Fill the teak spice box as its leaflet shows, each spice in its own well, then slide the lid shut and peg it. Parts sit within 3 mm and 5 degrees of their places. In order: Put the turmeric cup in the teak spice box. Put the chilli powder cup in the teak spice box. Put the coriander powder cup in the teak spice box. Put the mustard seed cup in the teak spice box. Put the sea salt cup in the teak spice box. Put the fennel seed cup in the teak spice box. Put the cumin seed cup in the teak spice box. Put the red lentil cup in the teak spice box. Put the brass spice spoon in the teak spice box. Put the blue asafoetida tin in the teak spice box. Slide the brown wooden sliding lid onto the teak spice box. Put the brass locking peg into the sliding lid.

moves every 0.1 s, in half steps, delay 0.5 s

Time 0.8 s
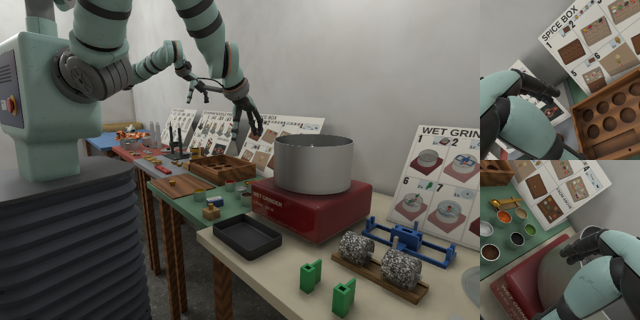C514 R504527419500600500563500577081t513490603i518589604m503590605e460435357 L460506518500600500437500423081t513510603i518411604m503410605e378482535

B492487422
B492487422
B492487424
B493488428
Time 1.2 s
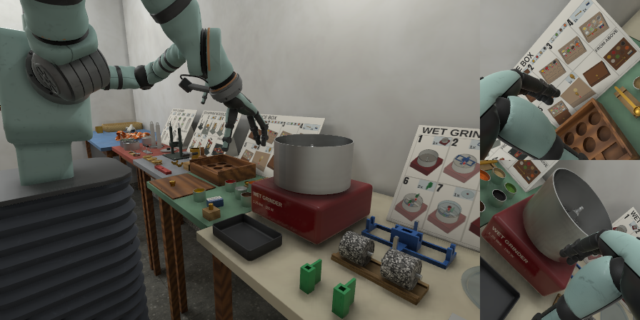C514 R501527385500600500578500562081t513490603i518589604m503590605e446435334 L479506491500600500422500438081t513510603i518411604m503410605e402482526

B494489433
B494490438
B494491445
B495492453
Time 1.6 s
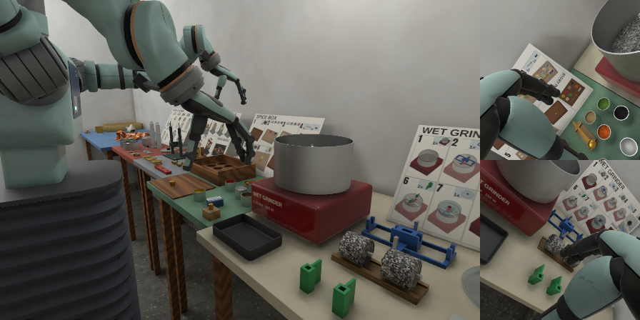C514 R489527349500600500591500541081t513490603i518589604m503590605e423435313 L493506457500600500409500459081t513510603i518411604m503410605e427482509

B497493461
B498495471
B498497481
B499499491
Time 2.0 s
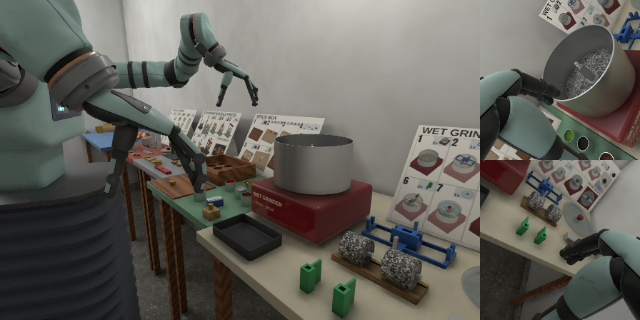C514 R473527322500600500597500522081t513490603i518589604m503590605e400435299 L498506427500600500403500478081t513510603i518411604m503410605e444482490

hold
hold
hold
hold
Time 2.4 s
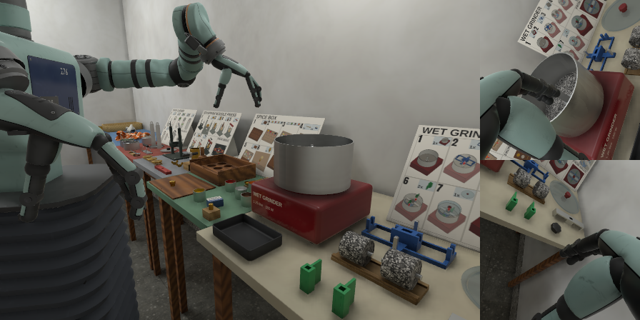C514 R462527308500600500599500512081t513490603i518589604m503590605e385435293 L498506410500600500401500488081t513510603i518411604m503410605e453482478

hold
hold
hold
hold
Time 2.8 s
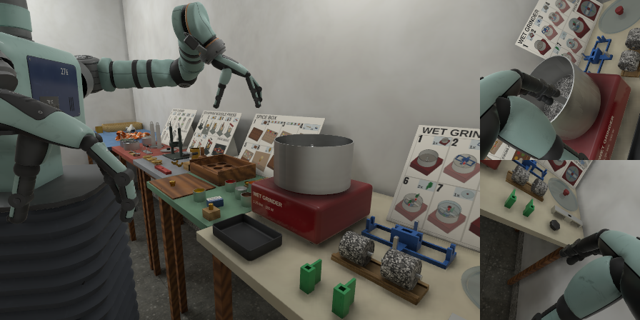C514 R461526308500600500599500511081t513490603i518589604m503590605e383435293 L499506409500600500401500489081t513510603i518411604m503410605e454482476

hold
Li499500500m500508500
Li497500500m500529494
Li496500500m501546476
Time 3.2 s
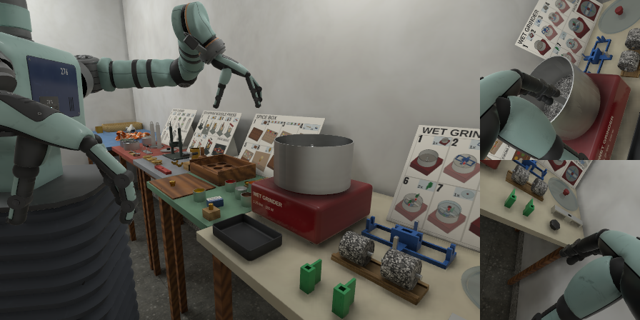C514 R461527308500600500599500511081t513490603i518589604m503590605e383435293 L498506409500600500401500489081t513510603i518411604m503410605e454482476

Li496500500m502541464
Lm503523468
hold
Lm500502493
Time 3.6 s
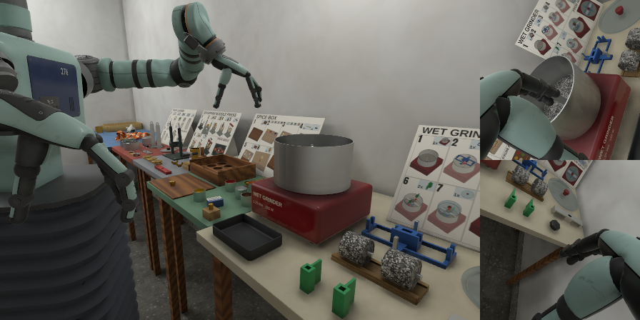C514 R461527308500600500599500511081t513490603i518589604m503590605e383435293 L498506409500600500401500489081t513510603i517411604m503416605e454482476

Lm500501495
L494502505500502500500t500497501i500504501m500500496
L487514518503506500500t500491501i500510501
L479530532503512500500t500489501i500511500
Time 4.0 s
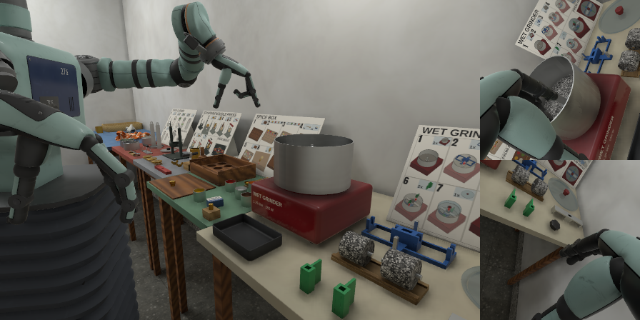C514 R461527308500600500599500511081t513490603i518589604m503590605e383435293 L498506409500600500401500489061t513510603i513412604m505462569e454482476

L470548545504520501500t500492501i500507500
L463562557506524502500t500487501i500508501m500500499
L462566562507524500500t500498500i500501500m500500501
L461566560506526499500t500496500i500505500m500500499
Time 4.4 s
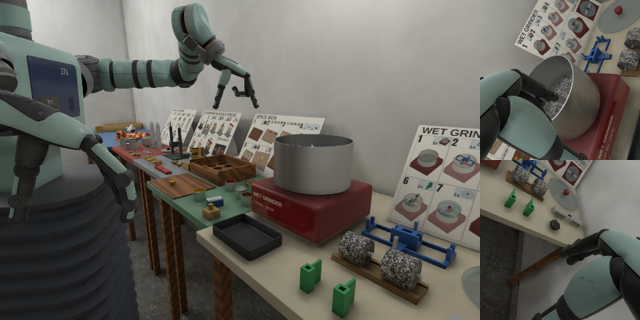C514 R461527308500600500599500511081t513490603i518589604m503590605e383435293 L497508411500600501400500491054t513507604i513418606m505463563e453483478

L461566560507526500500t501483499i502519498m500500498e455566568
L459568562507526500500t500501499i500497499m500500501e447564565
L458568561507526500500m500500501e440558565
L459568562507524498500e433548565
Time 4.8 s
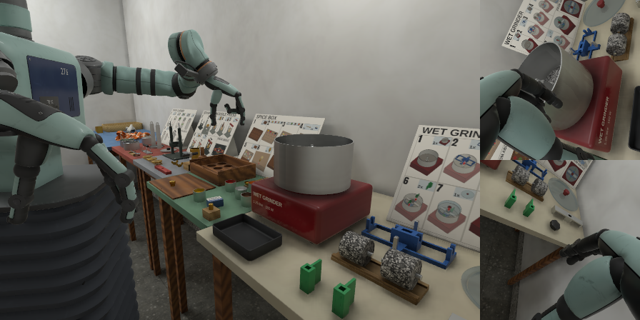C514 R461527308500600500599500511081t513490603i518589604m503590605e383435293 L491519420500600505400500506037t513495605i513427606m505463562e450492488

L459568562507524498500e428540564
L459568562506526499500
L461568560506526499500
L461566560507524498500
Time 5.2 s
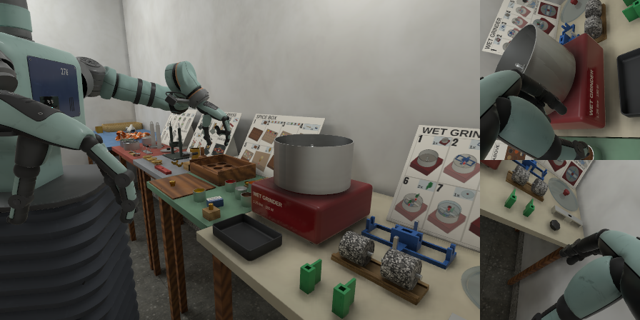C514 R461527308500600500599500511081t513490603i518589604m503590605e383435293 L483535434503600509403500526028t513489605i514433606m505464562e440506504

L459568562505524496500
L461568560505524496500
L463564557504518498500
L468560551503512500500
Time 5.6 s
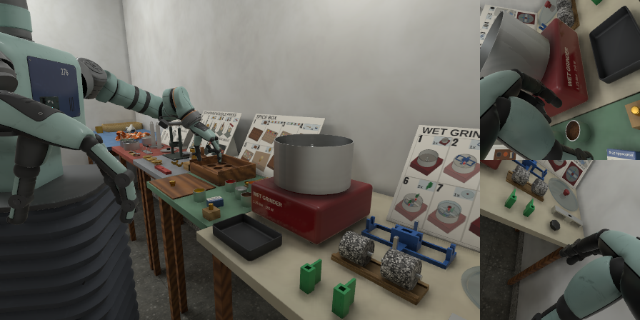C514 R461527308500600500599500511081t513490603i518589604m503590605e383435293 L473552449507599513411500546039t513496604i513425605m505463562e419516522

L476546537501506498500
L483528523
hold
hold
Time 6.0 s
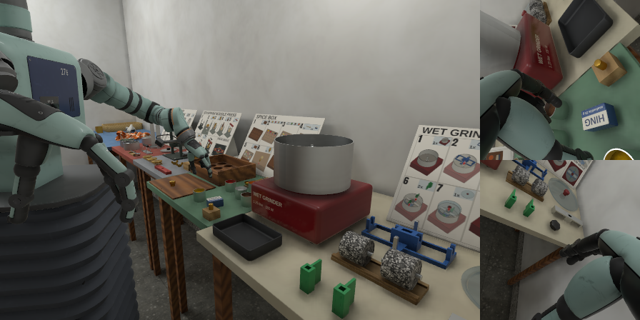C514 R461527308500600500599500511081t513490603i518589604m503590605e383435293 L466566460512598516420500560039t513496604i513425605m505463562e406517530

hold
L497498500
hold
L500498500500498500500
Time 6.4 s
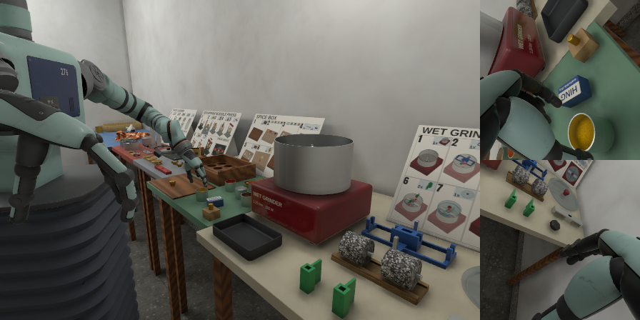C514 R461527308500600500599500511081t513490603i518589604m503590605e383435293 L462575468513598516422500563039t513496604i513425605m505463562e395517534

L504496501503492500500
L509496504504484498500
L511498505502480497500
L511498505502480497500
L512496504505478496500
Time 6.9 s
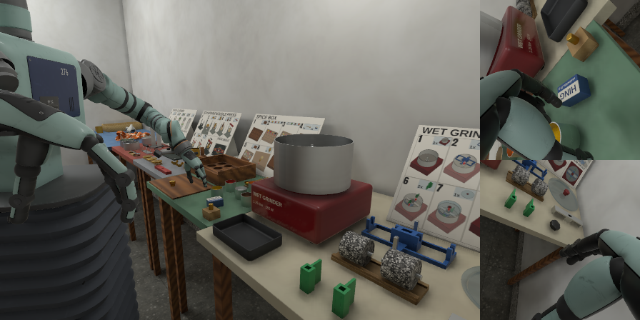C514 R461527308500600500599500511081t513490603i518589604m503590605e383435293 L462575468513598516422500563039t513496604i513425605m505463562e395517534

L512496504505478496500
L512496504504478498500
L514498505506478499500
L514498505507480498500
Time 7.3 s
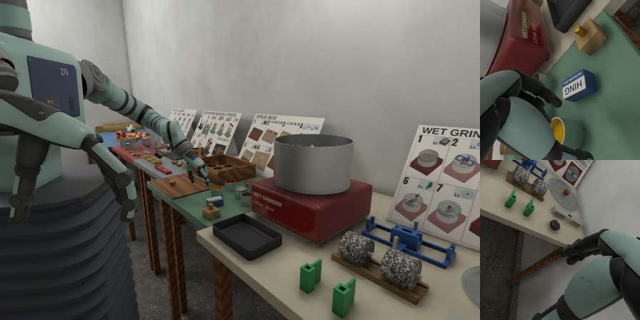C514 R461527308500600500599500511081t513490603i518589604m503590605e383435293 L464575468512597519416500554039t513496604i513425605m505463562e396520532

L512496504505480496500
L512496504504478498500
L511496505506478499500
L512498507506478499500
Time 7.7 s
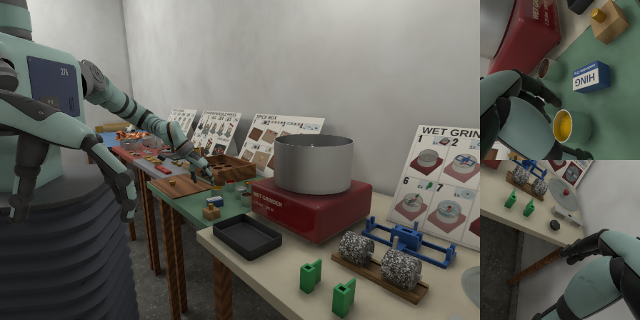C514 R461527308500600500599500511081t513490603i518589604m503590605e383435293 L467575470510597524408500540039t513496604i513425605m505463562e397525528

L514498505506478499500
L512496504506480499500
L512496504506480499500
L514498505506478499500e516514475
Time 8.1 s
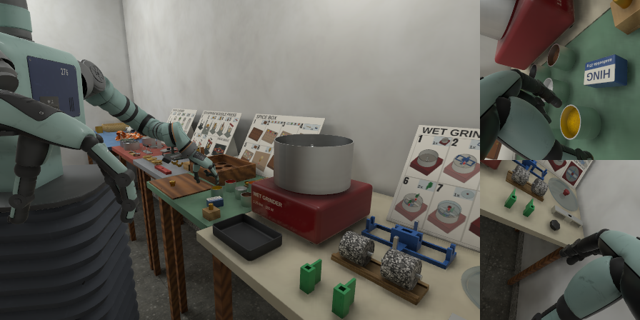C514 R461527308500600500599500511081t513490603i518589604m503590605e383435293 L470575471507596529403500524039t513496604i513425605m505463562e400530524

L512498507506480499500e516514475
L509498504506482499500e512514477
L506498502503486500500
hold
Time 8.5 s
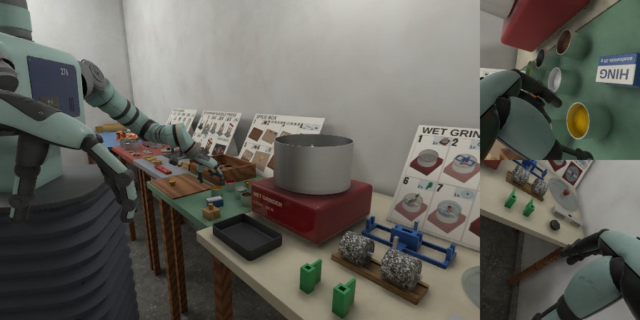C514 R461527308500600500599500511081t513490603i518589604m503590605e383435293 L473575472502594533400499508039t513496604i513425605m505463562e403535519

L499498502
hold
hold
hold
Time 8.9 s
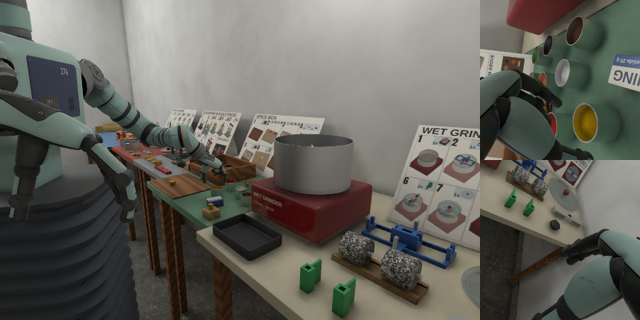C514 R461527308500600500599500511081t513490603i518589604m503590605e383435293 L476575473496593537400500491039t513496604i513425605m505463562e407538512

hold
L498496503
L498494503
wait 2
L500516500
L503534500t500496500i500504500
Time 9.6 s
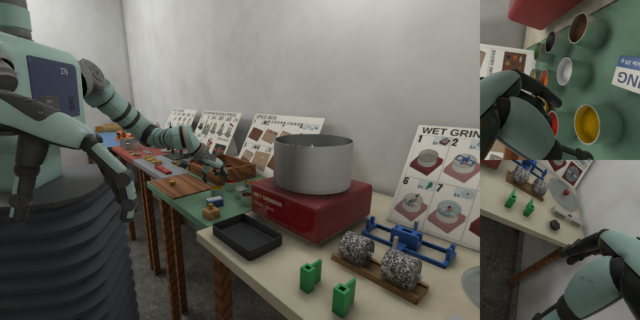C514 R461527308500600500599500511081t513490603i518589604m503590605e383435293 L476575473496593537401500490039t513496604i513425605m505463562e407539512

L502534501t500494500i500505500
L500526500t500488500i500511500m500500498
L497514500t500497500i500504500m501500500
Lt500502500i500499500m500500501
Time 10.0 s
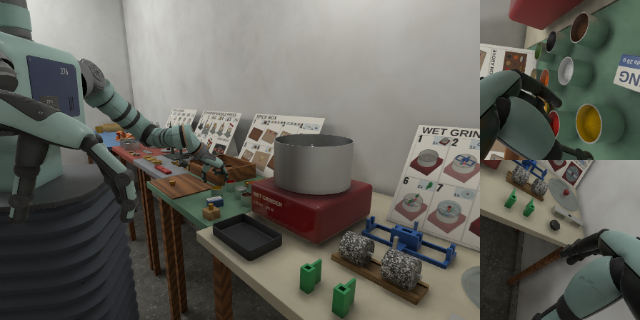C514 R461527308500600500599500511081t513490603i518589604m503590605e383435293 L476575473496593537401500490039t513496604i513425605m505463562e407538512

Li500496500m500500501
Lt500499500i500503500
Lt500495500i500505500
Li500505500
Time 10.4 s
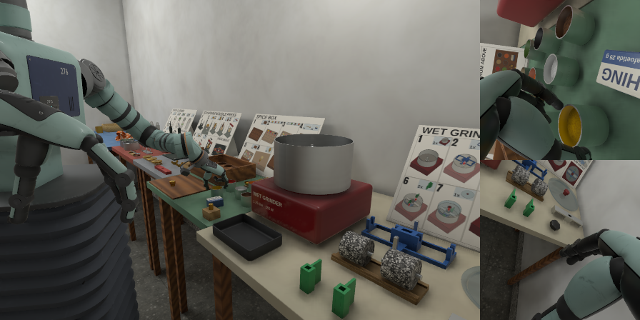C514 R461527308500600500599500511081t513490603i518589604m503590605e383435293 L477582473496593537401500489031t513490604i513431605m505463562e407539511

Lt500495500i500504500
hold
Lt500489499i501511499m500500498
Lt501481496i502518496m500500497
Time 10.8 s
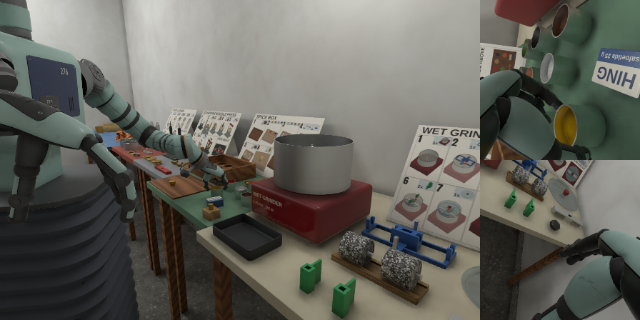C514 R461527308500600500599500511081t513490603i518589604m503590605e383435293 L477583473496593537401500490030t513490604i513432605m505463562e406540511

Lt501480496i502520496
L499494502t501479495i502521495m500500497
L499472502
L499448502m500500497
L499426502e512490504
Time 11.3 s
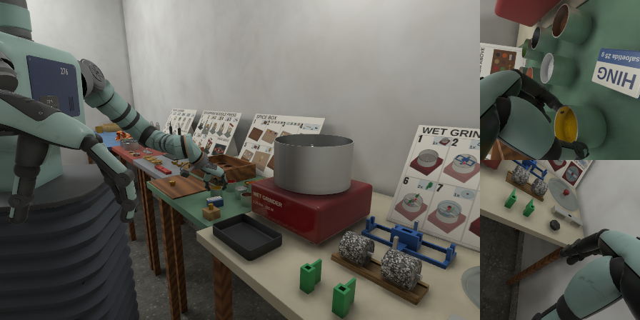C514 R461527308500600500599500511081t513490603i518589604m503590605e383435293 L477583473496593537401500490025t513487605i513436605m505463561e406540511

L498414509e514484508
L497426535503504500500m500500498e501474528
L498448563503506500500
L497472589500508500500
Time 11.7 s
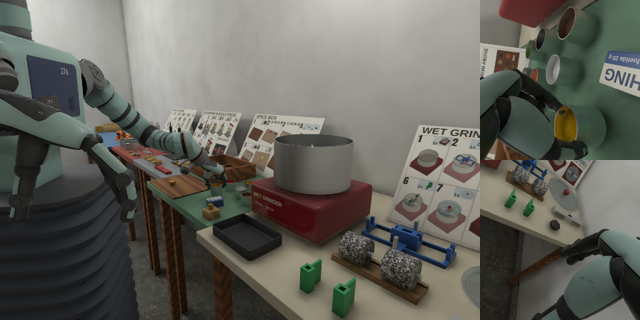C514 R461527308500600500599500511081t513490603i518589604m503590605e383435293 L477579473496593537401500490024t513486604i513436605m505463558e406539511

L495488605500510500500i502520495m500500498
L494496610500512500500t501481496
L496496611500512500500
L497496609500512500500
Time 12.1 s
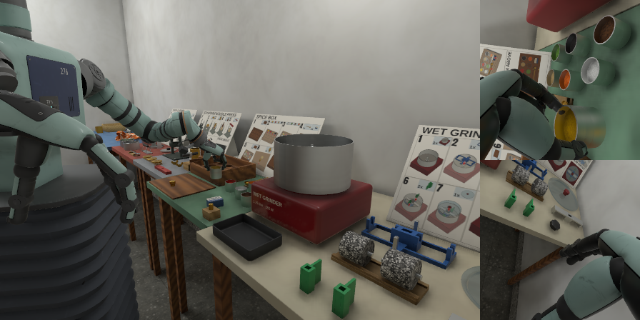C514 R461527308500600500599500511081t513490603i518589604m503590605e383435293 L477563478497593538400500492024t513486604i513436605m505463556e408536515

L495496608500512500500i503519496m500499499
L495496608498512499500t501482496i503518496
L495496608498512499500t501482497
L495496608500512500500
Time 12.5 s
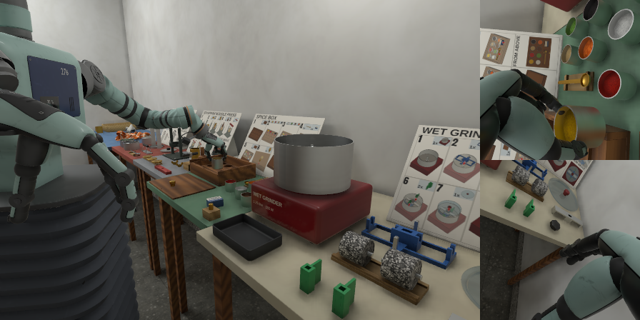C514 R461527308500600500599500511081t513490603i518589604m503590605e383435293 L476561501500593538400500500024t513486604i512436605m505463553e397523530

L496498606500512500500
L496498606501512498500t502481496i502519496
L496496606501512498500
L495496605501510498500
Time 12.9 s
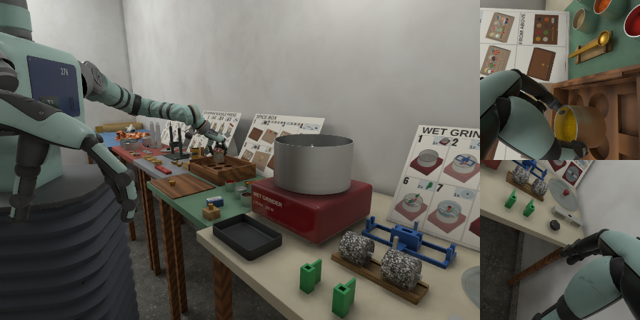C514 R461527308500600500599500511081t513490603i518589604m503590605e383435293 L476561525503593537400499509024t513486604i513436605m505462553e385509538

L496502596501510498500
L497524572501508498500
L497546545502506501500
L496550519
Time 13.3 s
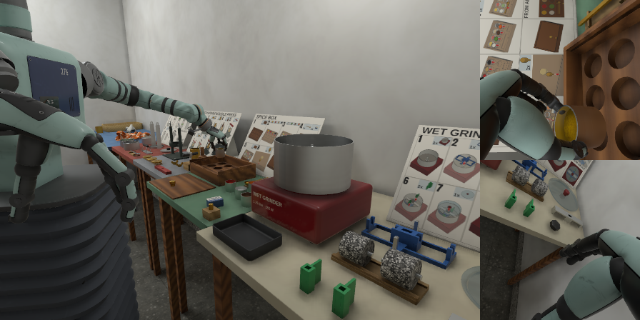C514 R461527308500600500599500511081t513490603i518589604m503590605e383435293 L475561552507593536402499520024t513486605i513436605m505462552e380497542

L498540503
L498522496501500498500
L498504496
hold
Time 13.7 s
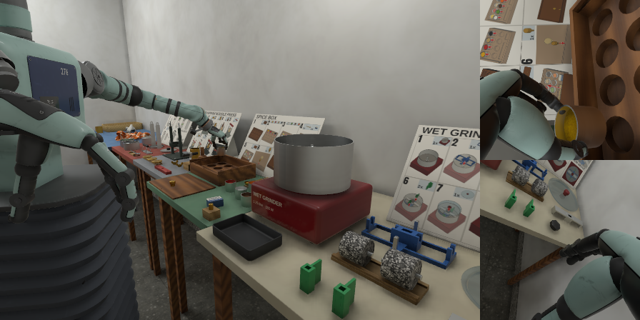C514 R461527308500600500599500511081t513490603i518589604m503590605e383435293 L475567569509593536403500525024t513486605i513436605m505462552e383502540

hold
hold
hold
hold
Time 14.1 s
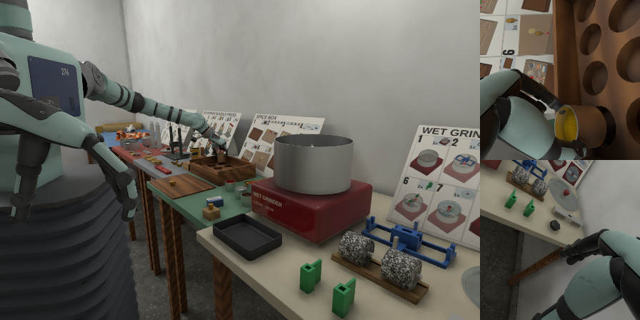C514 R461526308500600500599500511081t513490603i518589604m503590605e383435293 L475573570510593536403500526024t513486605i513436605m505462552e384506539

L498494496
hold
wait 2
L499506502
L499514502
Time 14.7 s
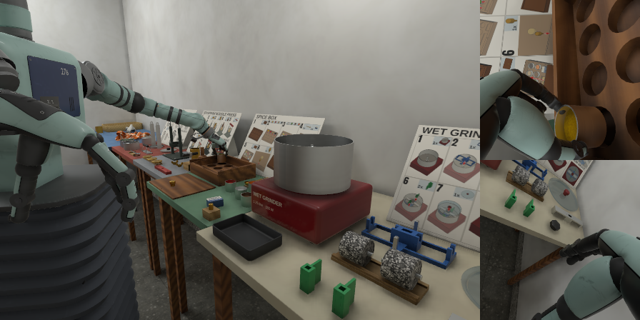C514 R461527308500600500599500511081t513490603i518589604m503590605e383435293 L475573570510593536403500526024t513486605i513436605m505462552e384506539

L497516500
L497516500
L498518499
L498518499
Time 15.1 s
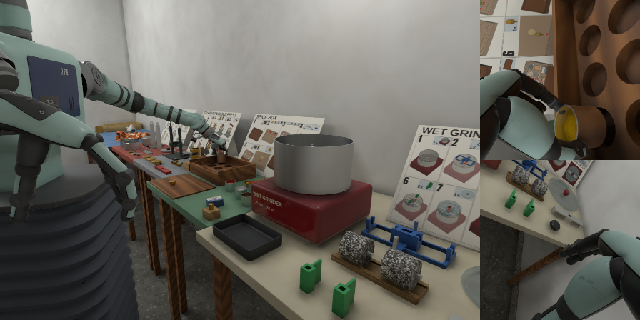C514 R461527308500600500599500511081t513490603i518589604m503590605e383435293 L475573569510593536403500526024t513486605i513436605m505462552e384506539

L498510499
hold
hold
Lt502486497i501514497
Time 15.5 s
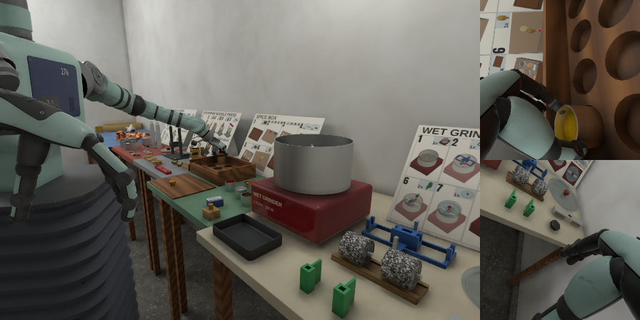C514 R461527308500600500599500511081t513490603i518589604m503590605e383435293 L475578570510593536403500526024t513486605i513436605m505462552e385509538

Lt500495499i500505499
Lt500501500i500499500
Lt500501500i500499500
Lt500502500i500498500
Lt500502500i500498500
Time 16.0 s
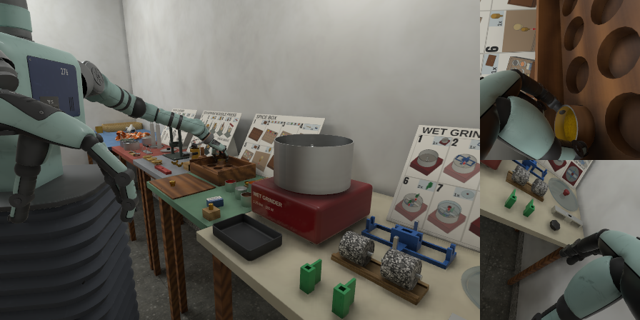C514 R461527308500600500599500511081t513490603i518589604m503590605e383435293 L475581570510593536403500526024t513486605i513436605m505462552e386512537

Lt500505500i500495500m500500502
Lm500501505
Lt500503500m500502506
Lt500501500m500501506
L498492499m500500505
L498474499
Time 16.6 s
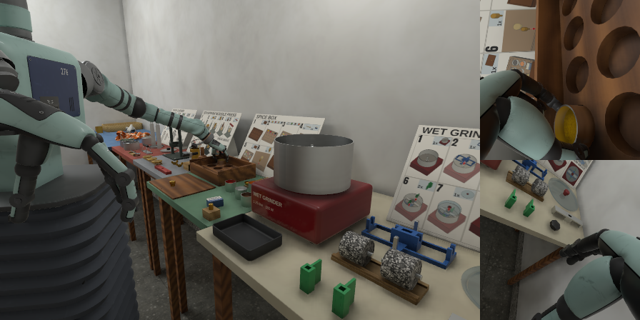C514 R461527308500600500599500511081t513490603i518589604m503590605e383435293 L475581570510593536403500526029t513489604i513433605m505462552e386512537

L498452496
L501442481m500500501
L504442464497502500500t500502500i500497500
L508460439494504501500t500503500i500496500
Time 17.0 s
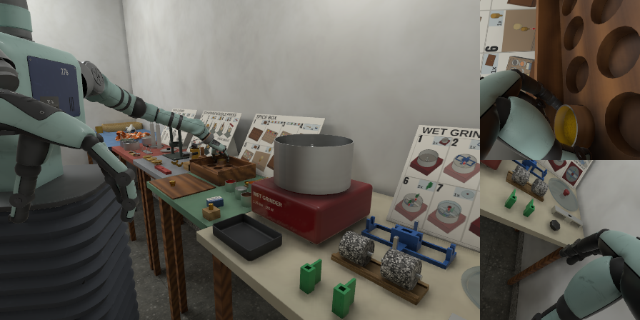C514 R461527308500600500599500511081t513490603i518589604m503590605e383435293 L475581570510593536403500526034t513493604i513429605m505464559e386512537

L513482415493506502500t500503500
L517492403493506502500
L515494399493506502500
L515496399493506502500
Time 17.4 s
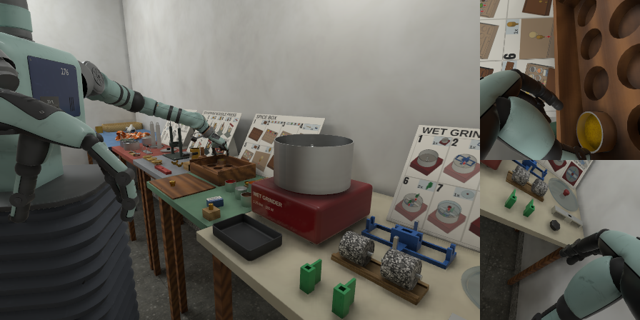C514 R461526308500600500599500511081t513490603i518589604m503590605e383435293 L475569566510593536403500526035t513493604i513428605m505464562e383503540

L515498399493506502500
L516496397492506501500
L516496397492506501500
L515496399493506502500
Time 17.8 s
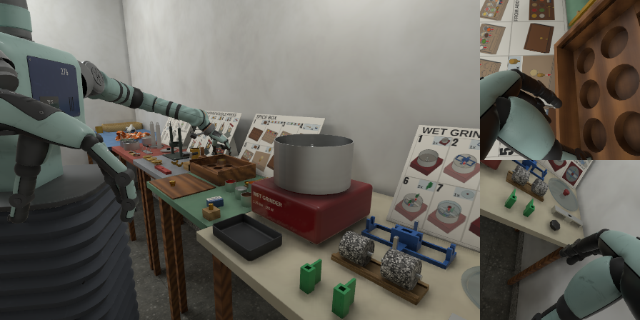C514 R461527308500600500599500511081t513490603i518589604m503590605e383435293 L479567546509594531405499530039t513496604i513425605m505464562e384502540

L515496399494506501500
L515496399494506501500
L515498402493506502500
L514508413493506502500
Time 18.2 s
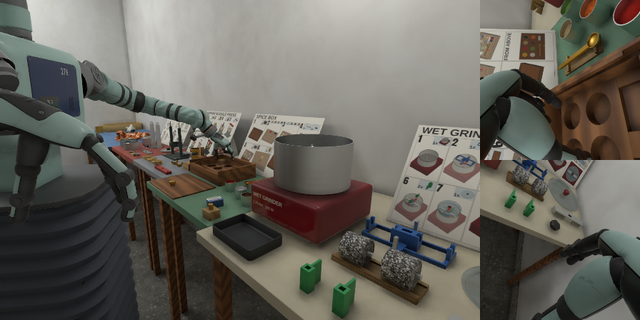C514 R461527308500600500599500511081t513490603i518589604m503590605e383435293 L482567526509596527406500534039t513496604i513425605m505464562e387506539

L510520428496506502500
L505528456
L500530483
L498518496498500499500
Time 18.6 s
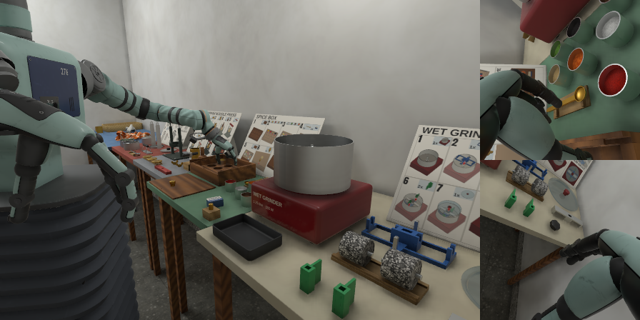C514 R461527308500600500599500511081t513490603i518589604m503590605e383435293 L486568503509597522407500538039t513496604i513425605m505464562e394513535

hold
hold
hold
hold
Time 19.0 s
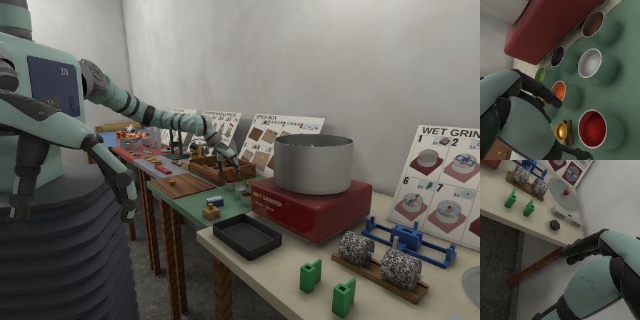C514 R461527308500600500599500511081t513490603i518589604m503590605e383435293 L488573490508598520409499540039t513496604i513425605m505464562e401521529

hold
L499498502
L498498503
hold
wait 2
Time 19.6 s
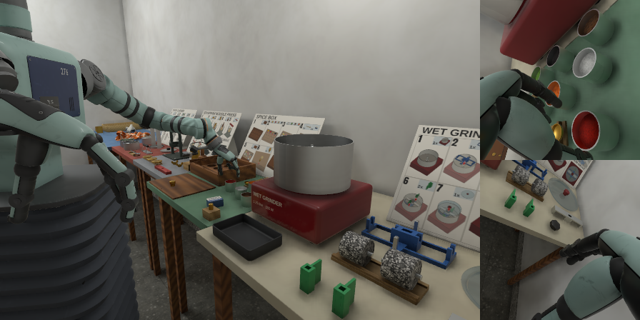C514 R461527308500600500599500511081t513490603i518589604m503590605e383435293 L488575490508598519409500540039t513496604i513425605m505464562e401522529

L500516500
L500532500t500497500i500503500
L498534499t500496500
L498526499t500489500i500510500m500500498
L498514499t500499500i500502500m500499500
